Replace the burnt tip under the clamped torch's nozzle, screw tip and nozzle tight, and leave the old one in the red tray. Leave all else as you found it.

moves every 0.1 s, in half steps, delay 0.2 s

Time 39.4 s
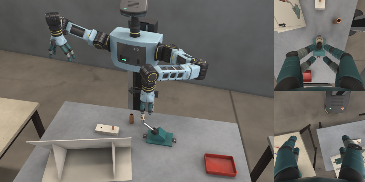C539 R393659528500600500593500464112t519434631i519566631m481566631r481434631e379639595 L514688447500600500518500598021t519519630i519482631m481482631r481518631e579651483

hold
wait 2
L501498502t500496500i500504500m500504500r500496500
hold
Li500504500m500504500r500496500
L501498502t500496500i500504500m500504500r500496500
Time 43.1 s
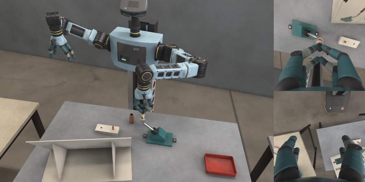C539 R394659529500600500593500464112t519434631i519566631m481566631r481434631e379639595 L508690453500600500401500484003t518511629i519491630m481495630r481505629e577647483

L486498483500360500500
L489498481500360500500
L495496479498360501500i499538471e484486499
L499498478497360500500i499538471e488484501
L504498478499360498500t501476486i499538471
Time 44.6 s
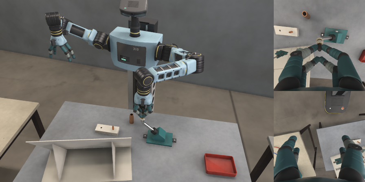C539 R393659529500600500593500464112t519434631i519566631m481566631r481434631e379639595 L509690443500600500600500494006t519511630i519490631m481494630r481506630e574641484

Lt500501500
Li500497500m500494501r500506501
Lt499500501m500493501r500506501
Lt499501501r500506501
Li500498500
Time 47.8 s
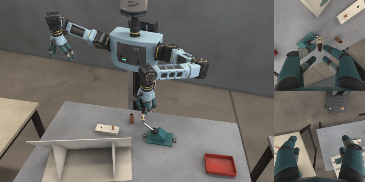C539 R394659528500600500593500464112t519434631i519566631m481566631r481434631e379639595 L513690451500600500441500581018t518517631i519483631m481483631r481517631e580649484

L501498477500648500500
L496500481498642501500i500504500
L495500486498608501500t500496500i500504500m500505500r500495500e485502493
L497500492500568500500t500496500i500504500m500505500r500495500e490496497
L499498498500532500500t500496500i500504500m500505500r500495500
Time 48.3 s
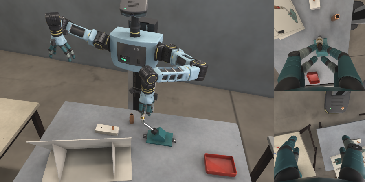C539 R393659528500600500593500464112t519434631i519566631m481566631r481434631e379639595 L513690446500600500543500590011t518513631i519486631m481488631r481512631e579652483

Lt500501500i500499500m500505500r500495500
Lt500499500i500501500m500503500r500497500
Lt500492497i500513495m500511495r500489495
L501500502t500484492i500524487m500521487r500479487
L502500503500490500500t500479488i500531481m500528480r500472480
L506500508500450500500t500480489m500527481r500473481
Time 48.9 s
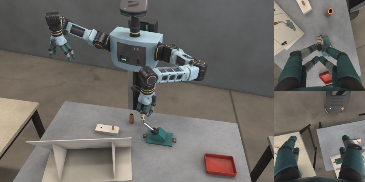C539 R393659528500600500593500464112t519434631i519566631m481566631r481434631e379639595 L513690445500600500561500579006t518511631i519489631m481494631r481506631e578651482

L509498516500402500500
L508498521500368500500
L503498525500354500500
L498498526500350500500e506488505
L494498523500350500500
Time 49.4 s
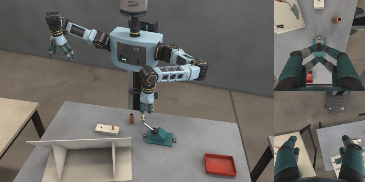C539 R394659528500600500593500464112t519434631i519566631m481566631r481434631e379639595 L514690448500600500510500600004t518510630i519490631m481495630r481505630e579651483

L489498520500350500500
L485498518500350500500
L482498513500350500500
L480498509501350502500e482486495
L478498503501350502500
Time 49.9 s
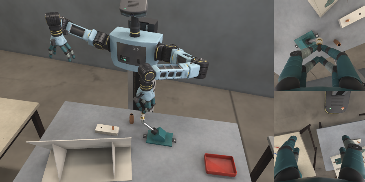C539 R393659529500600500593500464112t519434631i519566631m481566631r481434631e379639595 L511690452500600500415501553004t518510630i519490631m481495630r481505630e580649484

L479498498500350500500
L481498494500350500500
L482498488500350500500
L485498486500350500500e480488497
L490498482500350500500e479482498
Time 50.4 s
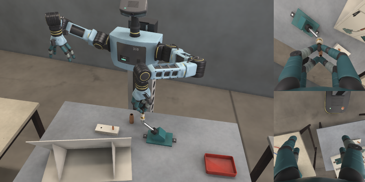C539 R393659528500600500593500464112t519434631i519566631m481566631r481434631e379639595 L506690452500600500414500448004t518509630i519490631m481495630r481505630e576647483

L493498480500352500500
L499498478500352500500
L505498479499352498500
L509498479499350498500
L515498482500350500500
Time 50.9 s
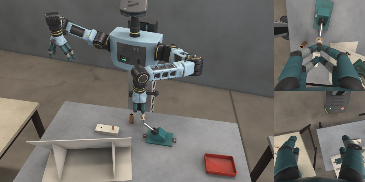C539 R393659528500600500593500464112t519434631i519566631m481566631r481434631e379639595 L504690448500600501508501400004t518509630i519490631m481495630r481505630e572644482

L518498485500350500500e503488505
L522498489500350500500
L523498494499358498500t500485493i500524487m500521487r500479487
L518498497499394498500t500495498i500509497m500507497r500493497
L512498499500438500500t500501500i500499500m500499500r500501500
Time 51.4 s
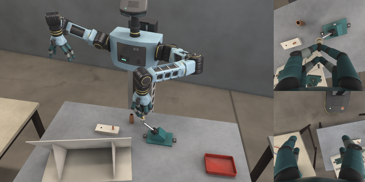C539 R394659528500600500593500464112t519434631i519566631m481566631r481434631e379639595 L507690444500600501593500462004t518509630i519490631m481495630r481505630e573642483

L506498501500474500500t500503500i500497500m500497500r500503500
Lt500505500i500495500m500495500r500505500
Lt500507500i500494499m500492500r500508500
Li500496500m500492501r500508501
Lt500502501i500498500
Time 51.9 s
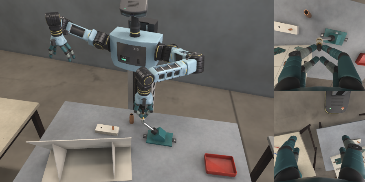C539 R393659528500600500593500464112t519434631i519566631m481566631r481434631e379639595 L509689443500600500600500500012t518514630i519486631m481491630r481509630e574641484

L501500502500508500500m500496500r500504500
L495500503500548500500m500498500r500502500
L487500506500596500500
L482498510498630501500
L480498514498644501500
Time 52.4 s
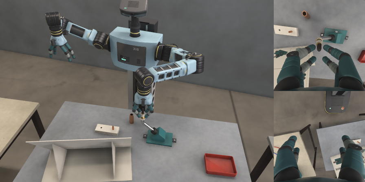C539 R394659528500600500593500464112t519434631i519566631m481566631r481434631e379639595 L509689443500600500599500486018t518517631i519483631m481484631r481516631e574642484

L484500519500648500500e493504497
L488500521500648500500
L493498525500648500500
L498498526500648500500
L503498525500648500500
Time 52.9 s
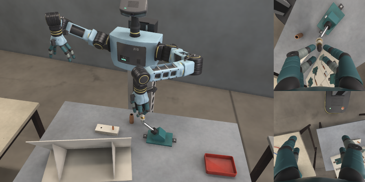C539 R393659528500600500593500464112t519434631i519566631m481566631r481434631e379639595 L505689446500600500536500407018t518517631i519483631m481483631r481516631e572643482

L509500523500648500500
L513500522500648500500e517508503
L518500519500648500500
L520498515501648502500
L524498510500648500500
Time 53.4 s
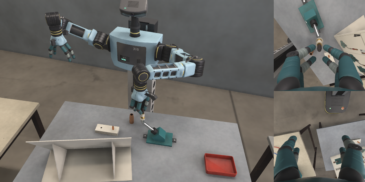C539 R393659528500600500593500464112t519434631i519566631m481566631r481434631e379639595 L506689451500600500433500426018t518517631i519483631m481483631r481516631e574646482

L526500506500648500500
L526500502500648500500
L525500497500648500500e512508504
L521498492500648500500e510506503
L520500486500648500500e506508501
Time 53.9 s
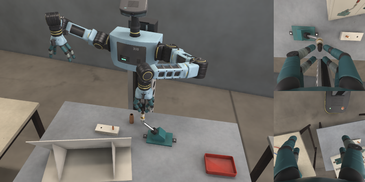C539 R393659528500600500593500464112t519434631i519566631m481566631r481434631e379638595 L510689453500600500403500526018t518517631i519483631m481483631r481516631e579649483

L517498483500648500500e502508499
L512500479500648500500e499506498
L507498478500648500500t501494499i500505500m500505500r500495500
L499500478500648500500
L496500481500642500500t500494500i500505500
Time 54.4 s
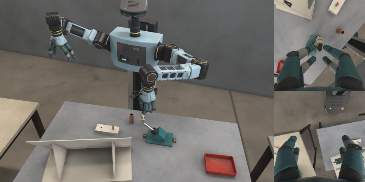C539 R394659528500600500593500464112t519434631i519566631m481566631r481434631e379639595 L514689449500600500478500598018t518517631i519483631m481484631r481516631e580650484

L495500486498608501500t500501500i500505500m500505500r500495500
L499498491498568501500t500501500i500505500m500505500r500495500
L500500497500532500500i500505500
L501500502i500500499m500505500r500495500
Lt500499500i500502499m500501500r500499500
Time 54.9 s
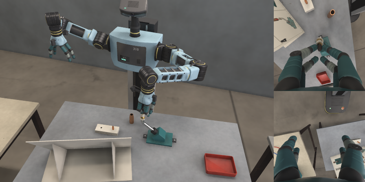C539 R393659528500600500593500464112t519434631i519566631m481566631r481434631e379639595 L513689445500600500557500582009t519514631i519489632m481491631r481509631e578652482

Lt500492497i500514494m500511495r500489495
Lt500484493i500525487m500521487r500479487
L502498503500492500500t500480490i500532481m500528481r500472481
L507498510500450500500i500531481
L508498519500402500500
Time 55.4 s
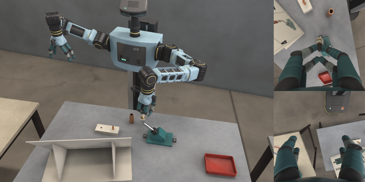C539 R393659528500600500593500464112t519434631i519566631m481566631r481434631e379639595 L513689445500600500559500581004t519511630i519490631m481495630r481505630e578652482

L507498524500366500500e516492508
L504498527500354500500e513488508
L498498526500352500500
L493498525500352500500
L489498522500352500500
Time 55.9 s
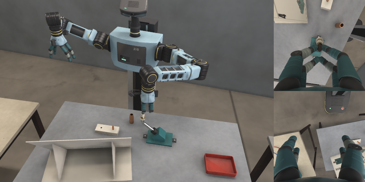C539 R394659528500600500593500464112t519434631i519566631m481566631r481434631e379639595 L514689449500600500485500599004t519511630i519491631m481495630r481505630e580651483

L484498519500352500500
L480498514500352500500e486486498
L477498509500350500500
L478498503500350500500
L477498499500352500500
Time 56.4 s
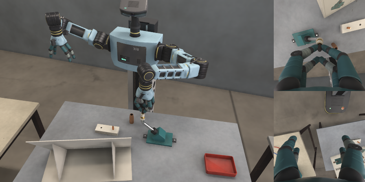C539 R394659528500600500593500464112t519434631i519566631m481566631r481434631e379639595 L511689453500600500405500532004t519511630i519491631m481495630r481505630e579649484

L478498493500352500500
L482498488498352501500e478484496
L484498484498350501500
L489498481498352501500
L494498477500352500500
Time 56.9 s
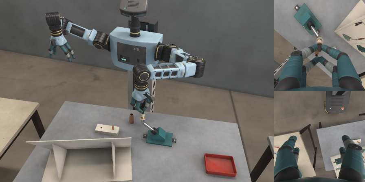C539 R393659528500600500593500464112t519434631i519566631m481566631r481434631e379639595 L506689452500600500428500430004t519511630i519491631m481495630r481505630e575647483

L498498477500352500500
L504498478500352500500
L509498479500352500500e494486502
L515498480500352500500
L520498483500350500500
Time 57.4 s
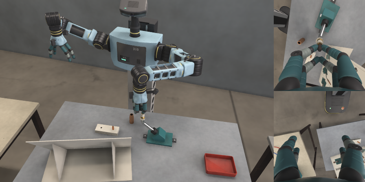C539 R393659528500600500593500464112t519434631i519566631m481566631r481434631e379639595 L504689447500600500530500405004t519511630i519491631m481495630r481505630e572644482

L522498487499350498500
L524498493499358498500t500486493i500524486m500521487r500479487
L519498496500396500500t500495498i500509496m500507496r500493496
L513498501500438500500t500501500i500499500m500499500r500501500
L507498503500474500500t500503500i500497500m500497500r500503500
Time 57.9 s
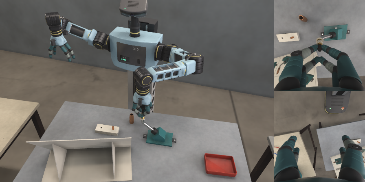C539 R393659528500600500593500464112t519434631i519566631m481566631r481434631e379639595 L508689443500600500598500481004t519511630i519491631m481495630r481505630e573642483

L504498502t500505500i500496500m500495500r500505500
Lt500507500i500494499m500492500r500508500
Lt500504501m500492501r500508501
Lt500501501i500497500
L501500502500508500500m500496501r500504501
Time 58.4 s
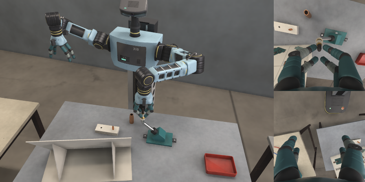C539 R393659528500600500593500464112t519434631i519566631m481566631r481434631e379639595 L509689443500600500600500500016t519517630i519485631m481488630r481512630e574642484

L494500502500548500500
L486498505500596500500e485498496
L481498511500632500500
L482498515498644501500
L484500519498648501500
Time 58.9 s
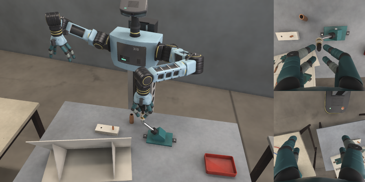C539 R394659528500600500593500464112t519434631i519566631m481566631r481434631e379639595 L508689444500600500594500467018t519517631i519483631m481483631r481517631e573642483

L489500520500648500500
L494500523500648500500
L498498526500648500500
L503500525500648500500e510510500
L507500524500648500500e511506502
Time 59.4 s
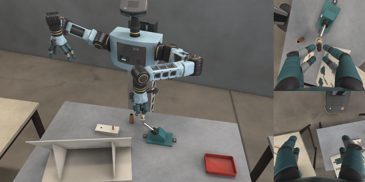C539 R393659528500600500593500464112t519434631i519566631m481566631r481434631e379639595 L504689447500600500514500401018t519517631i519483631m481483631r481517631e572644482

L513500522500648500500e515504504
L518498519500648500500
L523498516500648500500
L524500513500648500500
L525500507500648500500
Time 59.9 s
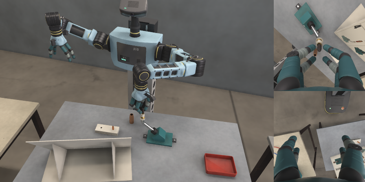C539 R393659528500600500593500464112t519434631i519566631m481566631r481434631e379639595 L506689452500600500418500442018t519517631i519483631m481483631r481517631e575646483

L524500500500648500500
L525500494500648500500
L523498491500648500500e508508501
L520500486500648500500e507502503
L516498484500648500500
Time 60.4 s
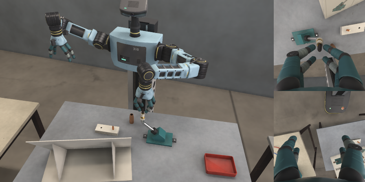C539 R393659528500600500593500464112t519434631i519566631m481566631r481434631e379639595 L511689452500600500411500546018t519517631i519483631m481483631r481517631e579649484

L511498480500648500500
L508500480500648500500t500495500i500505500m500505500r500495500
L501500477500648500500
L496500481500640500500t500494500i500505500m500505500r500495500
L495498486498608501500t500494500i500505500m500505500r500495500
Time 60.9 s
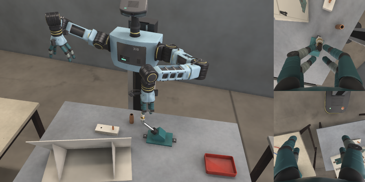C539 R394659528500600500593500464112t519434631i519566631m481566631r481434631e379639595 L514689448500600500500500600014t519515631i519484631m481485631r481515631e580650483

L497498492498568501500t500500499i500505500m500505500r500495500
L500500497500532500500t500501499i500503500m500505500r500495500
L502500499500512500500i500500499m500505500r500495500
L501500502t500495499i500507498m500505498r500495498
Lt500487495i500519491m500516491r500484491
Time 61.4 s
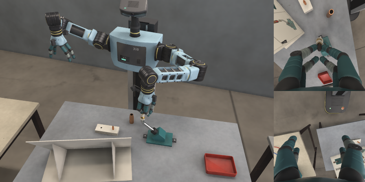C539 R393659528500600500593500464112t519434631i519566631m481566631r481434631e379639595 L513689445500600500559500581008t519513631i519488632m481492631r481508631e578652482

Lt500480490i500529483m500525483r500475483
L502498503500492500500t500479489i500531480m500527481r500473481
L506498508500450500500i500531480e505492504
L507498517500402500500
L506498523500366500500
L503498525500354500500
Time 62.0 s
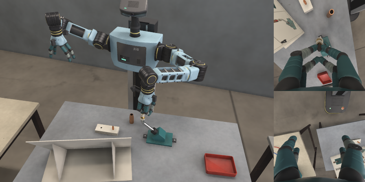C539 R394659528500600500593500464112t519434631i519566631m481566631r481434631e379639595 L513689446500600500553500585004t519510630i519490631m481495630r481505630e578652482

L498498526500352500500
L493498525500352500500e502490503
L488498521500350500500e496488501
L484498519501350502500e493484500
L480498514501350502500
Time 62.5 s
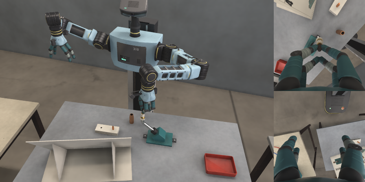C539 R394659528500600500593500464112t519434631i519566631m481566631r481434631e379639595 L513689450500600500455500589004t519510630i519490631m481495630r481505630e580651484

L480498509501352502500
L478498503500352500500
L479498498500352500500
L480498492500350500500
L482498488500350500500e478484496
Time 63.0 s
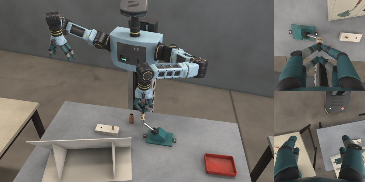C539 R393659528500600500593500464112t519434631i519566631m481566631r481434631e379639595 L509689453500600500400500500004t519510630i519490631m481495630r481505630e578648483

L484498484500352500500e479482498
L489498481500352500500e479482498
L495498479500352500500
L499498478500350500500
L504498478500352500500
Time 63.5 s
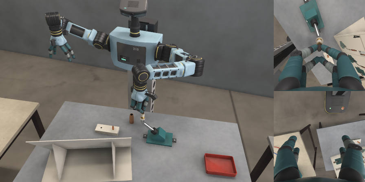C539 R393659529500600500593500464112t519434631i519566631m481566631r481434631e379639595 L505689450500600500455500411004t519510630i519490631m481495630r481505630e574645482

L509498479500352500500
L516498481500352500500
L518498485500352500500e501486504
L522498489500352500500
L524496493500358500500t500485493i500524487m500520488r500480488
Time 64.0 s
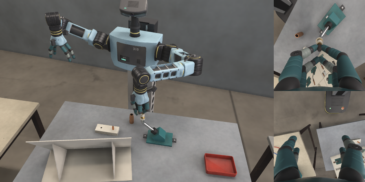C539 R393659528500600500593500464112t519434631i519566631m481566631r481434631e379639595 L505689445500600500559501419004t519510630i519490631m481495630r481505630e572644482

L519498496500394500500t500495498i500509497m500507497r500493497
L513498501500436500500t500501500i500499500m500499500r500501500
Lt500503500i500497500m500497500r500503500
Lt500505500i500495500m500495500r500505500
Lt500507500i500495499m500492500r500508500
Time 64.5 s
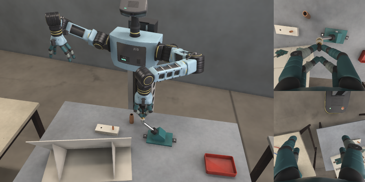C539 R393659529500600500593500464112t519434631i519566631m481566631r481434631e379639595 L509689443499600500600501496006t518511631i519489632m481494630r481506630e574642484

Lt500504500m500492500r500508500
Lm500494501r500506501
L500498503500508500500i500499500m500496501r500504501
L494498502500548500500
L486498505499596498500
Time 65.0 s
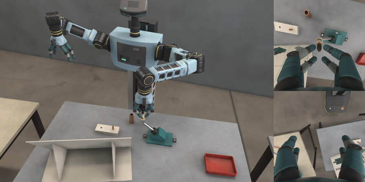C539 R393659528500600500593500464112t519434631i519566631m481566631r481434631e379639595 L509689443500600500600500499018t518517631i519483631m481485630r481515630e574641484

L481500508499630498500
L480500514500644500500
L484500519500648500500e492506496
L489498522500648500500e496504498
L493498525498648501500e502504499
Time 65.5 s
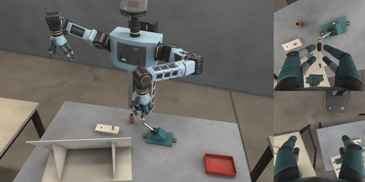C539 R393659528500600500593500464112t519434631i519566631m481566631r481434631e379639595 L506689444500600500579500439018t518517631i519483631m481483631r481517631e572643483

L498498526500648500500e507510500
L504500524500648500500e510510500
L509500523500648500500
L513500522500648500500
L517498520500648500500
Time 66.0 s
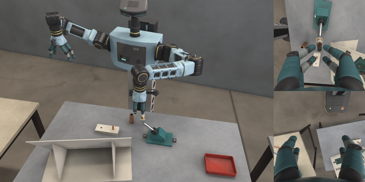C539 R393659528500600500593500464112t519434631i519566631m481566631r481434631e379639595 L504689449500600500481500402018t518517631i519483631m481483631r481517631e573644482

L522500517500648500500
L524498510500648500500
L526500506500648500500e521512505
L526500502500648500500e515508504
L524500496500648500500e512506504
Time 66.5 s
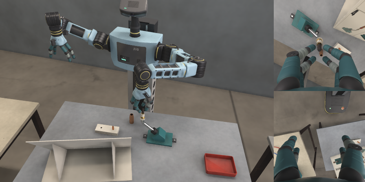C539 R393659528500600500593500464112t519434631i519566631m481566631r481434631e379639595 L508689453500600500404500472018t518517631i519483631m481483631r481517631e577648483

L523498491500648500500e508508501
L520498486500648500500e504510499
L517498483500648500500e502508499
L511500480500648500500
L507500478500648500500t500496501i500505500m500505500r500495500
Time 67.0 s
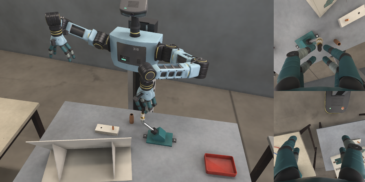C539 R393659528500600500593500464112t519434631i519566631m481566631r481434631e379639595 L512689451500600500431500572018t518517631i519483631m481483631r481517631e580649484

L501500480500648500500
L498500480500642500500t500496500i500505500m500505500r500494500
L497498485498608501500t500494500i500505500m500506500r500494500
L497500492500568500500t500494500i500505500m500505500r500494500
L499500498500532500500t500499500i500505500m500505500r500494500
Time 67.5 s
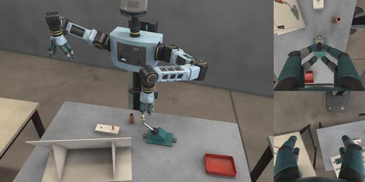C539 R393659528500600500593500464112t519434631i519566631m481566631r481434631e379639595 L513689447500600500532500595011t518514631i519487631m481487631r481512631e579651483

Li500500499m500506500r500495500
Lt500491496i500513494m500511495r500489495
Lt500482492i500524487m500521487r500479487
Lt500477488i500531481m500528480r500472480
L502498503498492501500
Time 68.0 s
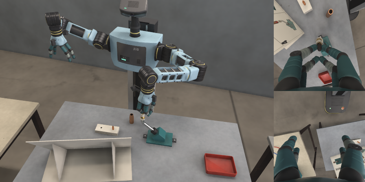C539 R393659528500600500593500464112t519434631i519566631m481566631r481434631e379639595 L513689445500600501559499580005t518511631i519489631m481494631r481506631e577652482

L504498509498450501500i500531481r500473481e504494502
L506498515500402500500e513488508
L506498523500366500500e512490506
L503498525500352500500e508494504
L497498524500350500500e505494504
